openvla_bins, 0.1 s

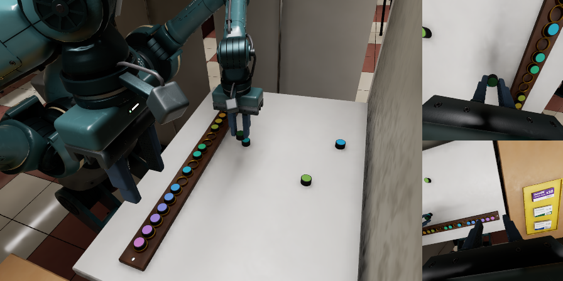R -85 45 360, 12 76 63, -40 62 -67, 44. L 74 -23 743, 12 77 63, -91 -17 39, 22. Base. Camera 532, -12 -76 -63

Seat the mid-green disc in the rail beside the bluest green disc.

128 128 128 128 128 128 101 112 126 134 129 128 128 36 128 128 128
